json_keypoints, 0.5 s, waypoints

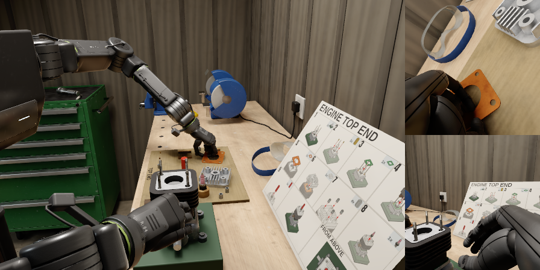R 481 -97 175, -18 76 -63, 79 49 36, 11, tips 13 27 105, 18 51 105, 3 51 105, -10 52 102, -23 53 92. L 452 467 14, -4 14 -99, -100 -1 4, 5, tips 15 -25 91, 16 -49 92, 5 -37 56, -8 -33 51, -18 -33 46. Base. Camera 625 -479 462, -18 92 -35, 98 18 -4
{"right": {"points": [503.0, -188.5, 250.3, 469.2, -105.0, 169.5, 493.6, -90.0, 180.7], "thumb": [12.7, 27.4, 104.5], "index": [17.6, 50.9, 105.4], "middle": [3.4, 50.8, 105.1], "ring": [-10.4, 51.5, 102.4], "little": [-23.2, 53.1, 91.6]}, "left": {"points": [456.5, 450.1, 133.0, 439.4, 466.6, 14.7, 464.3, 467.0, 13.8], "thumb": [14.9, -25.3, 90.6], "index": [15.7, -49.0, 91.7], "middle": [5.3, -36.6, 56.1], "ring": [-8.3, -33.4, 50.7], "little": [-17.9, -33.4, 45.9]}, "base": [0.0, 0.0, 0.000]}

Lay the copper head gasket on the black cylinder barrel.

{"right": {"points": [503.0, -188.4, 250.3, 469.2, -104.9, 169.5, 493.6, -89.8, 180.7], "index": [17.6, 51.5, 105.8], "middle": [3.4, 50.9, 105.2], "ring": [-10.5, 51.4, 102.4], "little": [-23.1, 53.6, 91.7]}, "left": {"points": [455.7, 448.2, 152.0, 440.9, 464.8, 33.6, 460.9, 465.0, 32.8], "thumb": [15.5, -30.2, 88.5], "index": [15.4, -46.0, 89.8], "middle": [5.3, -37.5, 54.1], "ring": [-8.3, -34.4, 48.7], "little": [-17.9, -34.4, 43.9]}}
